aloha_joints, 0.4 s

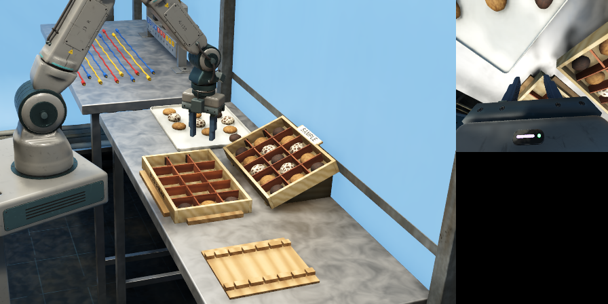R joints 19 24 6 116 -5 39 -35, 489 -108 933, 0 0 -100, 42 -91 0, 49. Torso joints 523. Base. Camera -678 -1529 1706, 61 68 -41, 76 -65 4
[0.339, 0.427, 0.111, 2.032, -0.079, 0.684, -0.610, 0.44, 0.523, 0.000, 0.000, 0.000]

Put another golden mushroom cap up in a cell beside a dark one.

[0.160, 0.559, 0.120, 1.810, -0.094, 0.774, -0.425, 0.44, 0.523, 0.000, 0.000, 0.000]
